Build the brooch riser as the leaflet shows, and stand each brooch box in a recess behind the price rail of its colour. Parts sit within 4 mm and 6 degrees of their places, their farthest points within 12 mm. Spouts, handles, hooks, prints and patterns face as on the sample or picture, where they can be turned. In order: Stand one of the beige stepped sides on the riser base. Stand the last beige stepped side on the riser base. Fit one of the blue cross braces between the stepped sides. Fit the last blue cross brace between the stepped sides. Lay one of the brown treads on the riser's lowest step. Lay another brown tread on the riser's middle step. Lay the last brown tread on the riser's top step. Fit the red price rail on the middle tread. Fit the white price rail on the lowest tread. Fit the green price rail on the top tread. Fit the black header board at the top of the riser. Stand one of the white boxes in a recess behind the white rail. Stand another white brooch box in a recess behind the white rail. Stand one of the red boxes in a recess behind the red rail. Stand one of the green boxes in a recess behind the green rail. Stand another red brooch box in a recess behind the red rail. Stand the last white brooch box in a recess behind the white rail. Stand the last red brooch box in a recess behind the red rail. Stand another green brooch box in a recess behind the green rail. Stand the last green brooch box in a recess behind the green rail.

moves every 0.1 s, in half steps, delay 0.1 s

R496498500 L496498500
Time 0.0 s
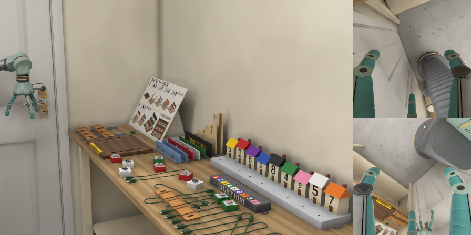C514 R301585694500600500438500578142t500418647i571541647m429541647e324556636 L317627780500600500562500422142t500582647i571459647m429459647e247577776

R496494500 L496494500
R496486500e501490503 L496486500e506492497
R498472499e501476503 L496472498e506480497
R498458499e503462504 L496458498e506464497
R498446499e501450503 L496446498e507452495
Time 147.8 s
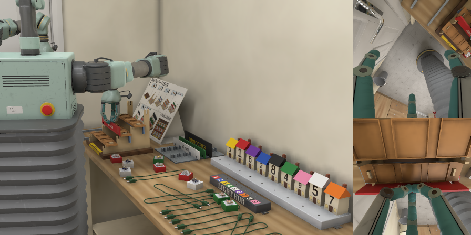C514 R420634770498600497491497400000t500493645i505502645m490506646e474563726 L341581786500600500600500509142t500582647i571459647m429459647e305532725

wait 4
R499498497501502498500
hold
R498502499
R496506498
R496510498
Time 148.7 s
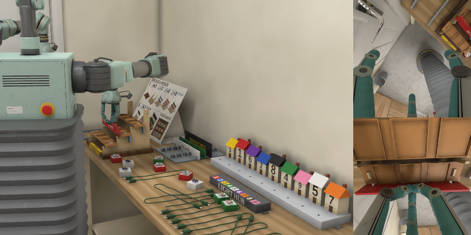C514 R420634770499600498490498401000t500493645i505502645m490506646e474563727 L341581786500600500600500509142t500582647i571459647m429459647e305532725

R497514496
R499516497
R499516497
R499512497
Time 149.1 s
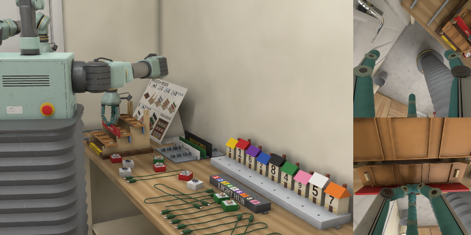C514 R420637770499600498490498401000t500493645i505502645m490506646e474565727 L341581786500600500600500509142t500582647i571459647m429459647e305532725

R497506496
R497502496
hold
hold
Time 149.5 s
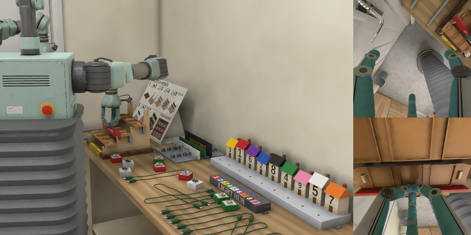C514 R420639770499600498490498401000t500493645i505502645m490506646e474566727 L341581786500600500600500509142t500582647i571459647m429459647e305532725

hold
hold
Rt500513492i483491487m519489487
Rt500499500i499500500m501500500
Rt500499500i501501500m499501500
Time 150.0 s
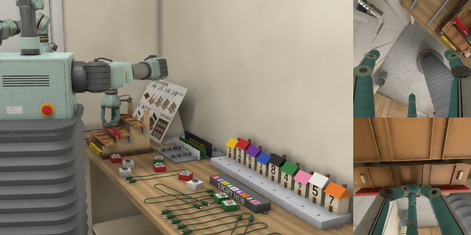C514 R420639770499600498490498401000t500493645i506502645m490506646e474566727 L341581786500600500600500509142t500582647i571459647m429459647e305532725

Rt500498500i502501500m498501500
Rt500497499i503502499m498501499
Rt500494500i507504500m496502499
Rt500494501i507505501m496502499
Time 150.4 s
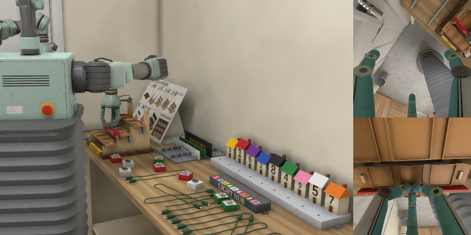C514 R420639770499600498490498401008t500489645i508503645m487508647e474566727 L341581786500600500600500509142t500582647i571459647m429459647e305532725

Rt500495501m498501500
Rt500497501i503503501
Rt500498501
hold
hold
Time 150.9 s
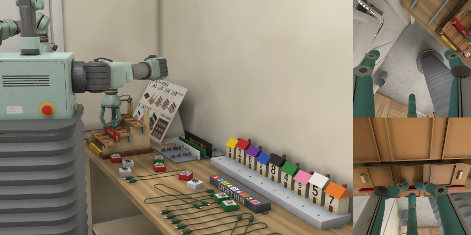C514 R420639770499600498490498401020t500482647i515508646m485509646e474566727 L341581786500600500600500509142t500582647i571459647m429459647e305532725

R496490498
R496480498
R493472496
R489470492
R483478489
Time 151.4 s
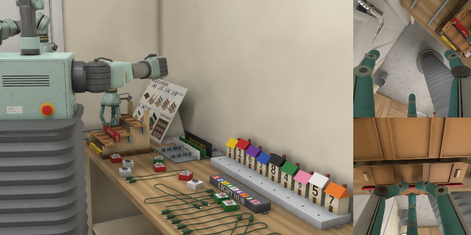C514 R419636770499600498490498401020t500482647i515509646m485509646e474565727 L341581786500600500600500509142t500582647i571459647m429459647e305532725

R481492488
R485506490
R490516493
R496518495
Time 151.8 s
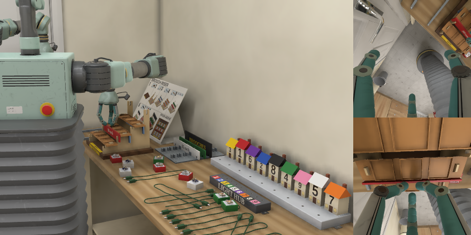C514 R417636769499600498490498401020t500482647i515509646m485509646e473564727 L341581786500600500600500509142t500582647i571459647m429459647e305532725

R496514498
R498506499
hold
Rt500499500
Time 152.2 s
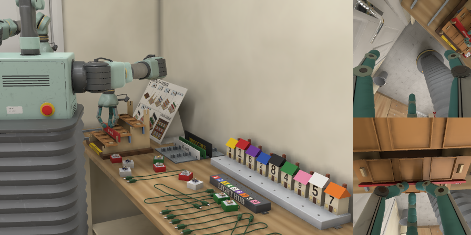C514 R417638769499600498490498401019t500483646i515509646m485509646e472566728 L341581786500600500600500509142t500582647i571459647m429459647e305532725

hold
Rt500498500
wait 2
R497492496t500498501
R500482496
R506468488
R515460476t500501500
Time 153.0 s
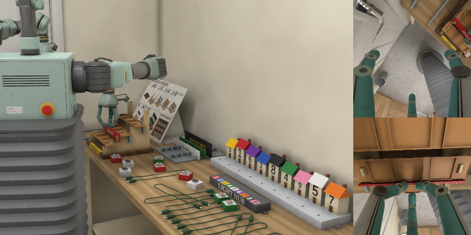C514 R417637769499600498490498401020t500481647i515509646m485509646e473565728 L341581786500600500600500509142t500582647i571459647m429459647e305532725

R531462453t500501500
R549472431
R567488411
R578504398
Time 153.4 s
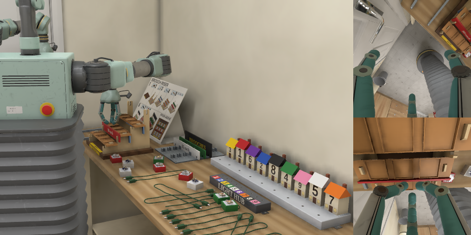C514 R421632763499600498490498401020t500482647i515509646m485509646e479562723 L340581786500600500600500509142t500582647i571459647m429459647e305532725

R582514390501498498500
R584516386
R584516386
R583516388
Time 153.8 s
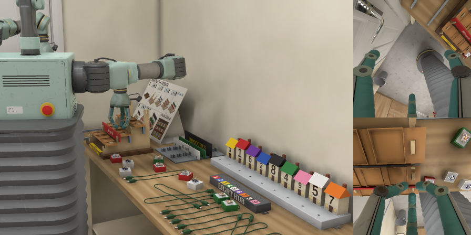C514 R435634746499600499491499400020t500482647i515509646m485509646e494563709 L341581786500600500600500509142t500582647i571459647m429459647e305532725

R587516399
R589516416
R595516452
R601516487501498498500
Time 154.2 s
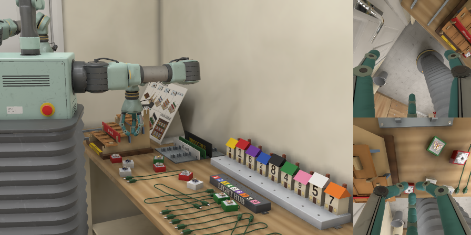C514 R450637729499600499491499400020t500482647i515509646m485509646e507565690 L341581786500600500600500509142t500582647i571459647m429459647e305532725

R610516528
R615516553
R616516567
R616514572
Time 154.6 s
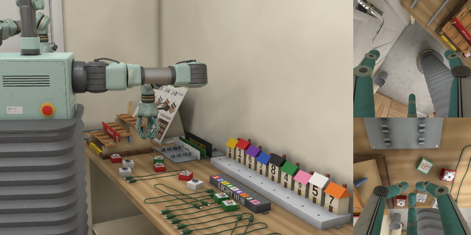C514 R467640731500600499492499400020t500482647i515509646m485509646e512565678 L341581786500600500600500509142t500582647i571459647m429459647e305532725

R618514573
R618514573e491500531
R614514571e486498540
R607514567504498497500
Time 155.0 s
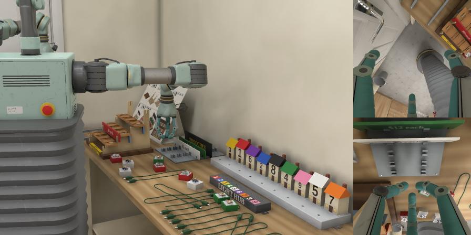C514 R487643743500600499492499400020t500482647i515509646m485509646e511565680 L341582786500600500600500509142t500582647i571459647m429459647e305532725

R593516555
R573516542
R545518526
R523516512
